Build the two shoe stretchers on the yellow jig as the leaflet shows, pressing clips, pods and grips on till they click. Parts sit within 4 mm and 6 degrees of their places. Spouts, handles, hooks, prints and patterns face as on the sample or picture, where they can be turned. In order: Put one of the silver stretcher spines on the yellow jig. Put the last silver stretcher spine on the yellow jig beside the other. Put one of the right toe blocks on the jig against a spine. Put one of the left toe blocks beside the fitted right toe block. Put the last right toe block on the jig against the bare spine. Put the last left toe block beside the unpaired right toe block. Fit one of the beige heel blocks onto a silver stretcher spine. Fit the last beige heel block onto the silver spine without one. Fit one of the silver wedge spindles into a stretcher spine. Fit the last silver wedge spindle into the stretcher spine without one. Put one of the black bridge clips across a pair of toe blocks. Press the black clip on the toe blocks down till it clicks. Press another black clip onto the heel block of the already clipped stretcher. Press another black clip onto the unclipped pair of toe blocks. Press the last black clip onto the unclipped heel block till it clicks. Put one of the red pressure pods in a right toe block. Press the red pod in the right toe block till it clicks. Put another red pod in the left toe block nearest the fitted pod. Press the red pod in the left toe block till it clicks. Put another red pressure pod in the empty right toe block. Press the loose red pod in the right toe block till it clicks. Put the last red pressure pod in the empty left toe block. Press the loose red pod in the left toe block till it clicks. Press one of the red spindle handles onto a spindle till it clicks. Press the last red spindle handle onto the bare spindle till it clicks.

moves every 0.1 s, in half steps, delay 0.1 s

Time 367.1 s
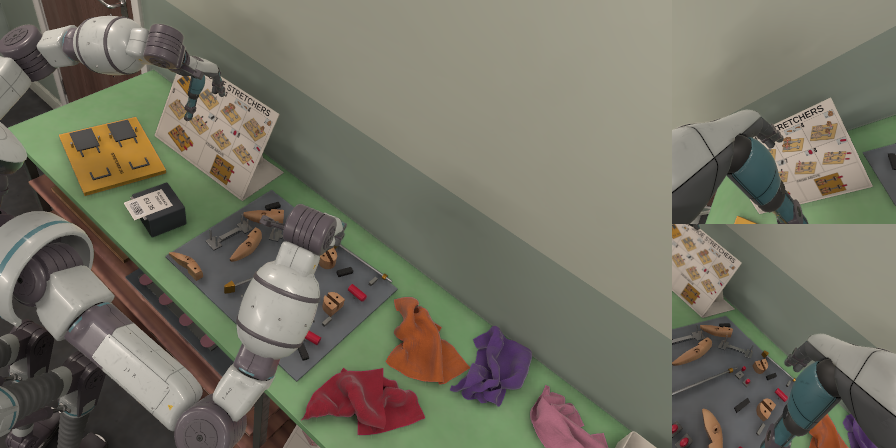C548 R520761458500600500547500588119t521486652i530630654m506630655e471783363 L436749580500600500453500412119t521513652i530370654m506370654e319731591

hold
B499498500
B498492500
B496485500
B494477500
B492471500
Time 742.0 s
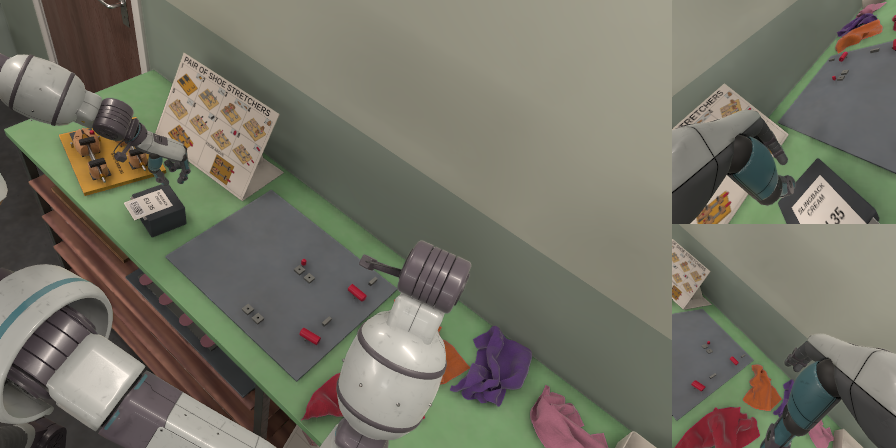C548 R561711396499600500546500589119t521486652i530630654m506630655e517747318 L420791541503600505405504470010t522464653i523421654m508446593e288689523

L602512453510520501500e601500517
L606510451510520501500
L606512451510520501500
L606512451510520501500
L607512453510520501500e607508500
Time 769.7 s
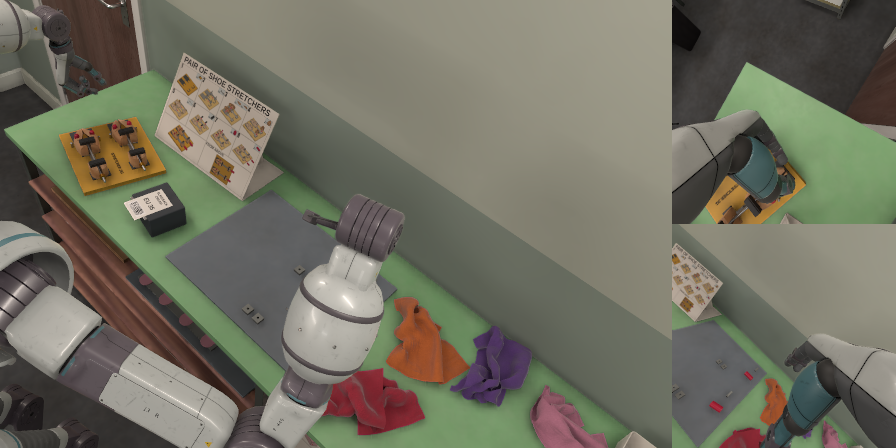C548 R539711417499600500546500589119t521486652i530630654m506630655e495747339 L340789639567569527562428531010t521463654i523421654m509446593e256703543

L531504486468438498500
L531504482468438500500
L532502479468440500500
L531502477467442503500
L531500474468446505500
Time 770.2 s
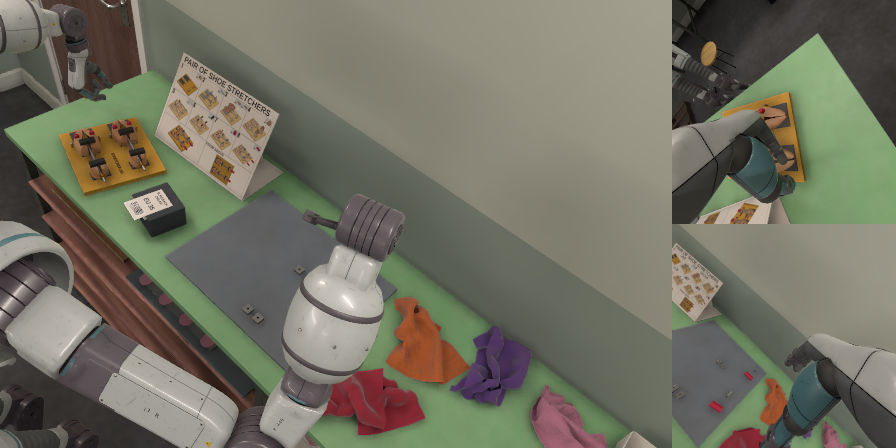C548 R539711417499600500546500589119t521486652i530630654m506630655e495747339 L346790636551577539534441573010t521463654i523421654m509446593e268704546

L532498472468448505500
L533498469469452507500
L533496469469454507500
L532494467470456508500
L530494468470460508500
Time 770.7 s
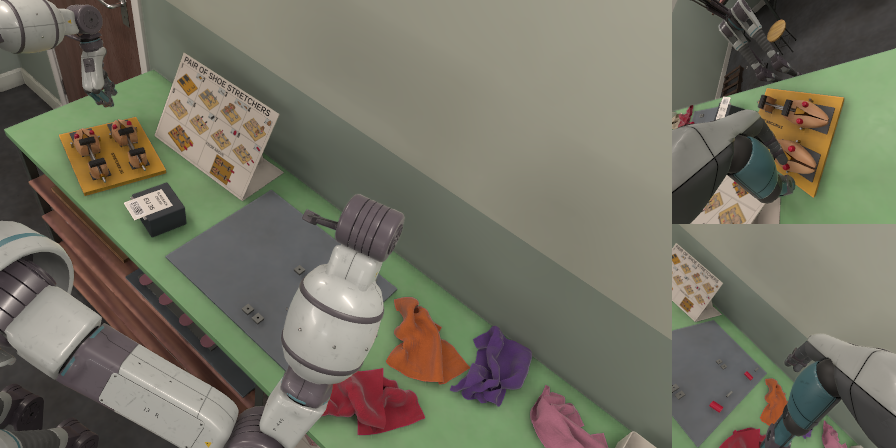C548 R539711417499600500546500589119t521486652i530630654m506630655e495747339 L354790628527590533495467594010t521463654i523421654m509446593e279706548

L528492469473464509500e533514504
L527492470475466508500
L525492471476468510500
L524490474477472509500
L525492476480476509500
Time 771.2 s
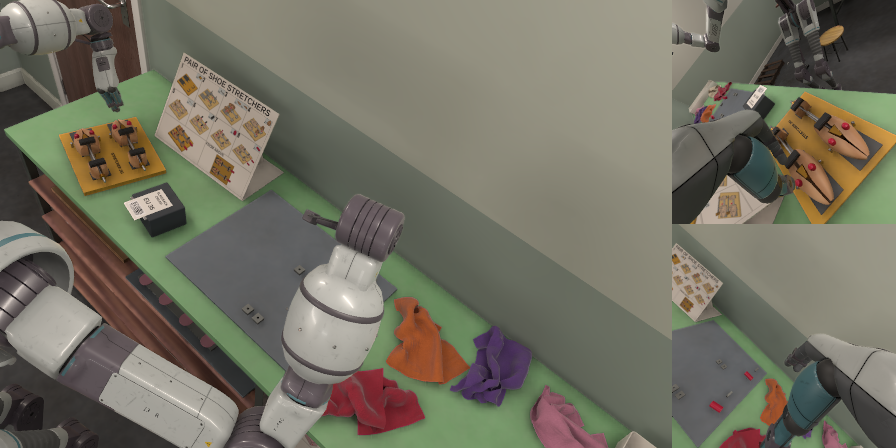C548 R539711417499600500546500589119t521486652i530630654m506630655e495747339 L360788619511598517467487593010t521463654i523421654m509446593e286708549

L520492479482478508500
L518492480483482507500
L515494482487484505500
L512494486489486504500
L508496490490490503500
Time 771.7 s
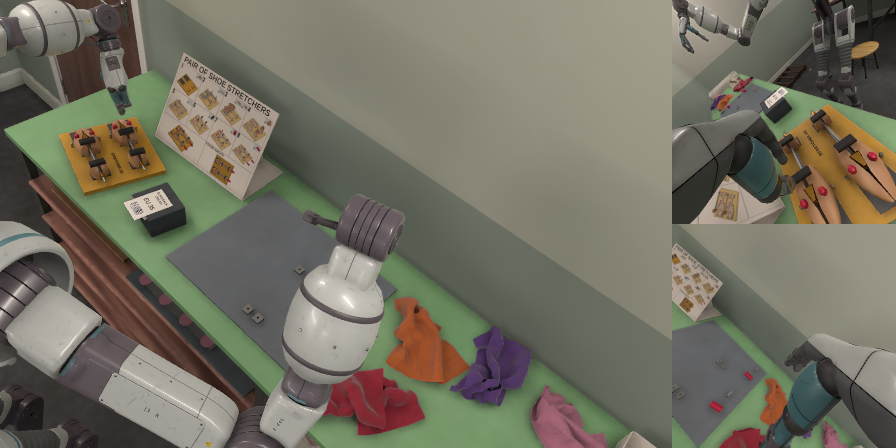C548 R539711417499600500546500589119t521486652i530630654m506630655e495747339 L365786613502600505451497587010t521463654i523421654m509446593e292709549

L508496493492494502500
L506498494495496503500
hold
hold
hold
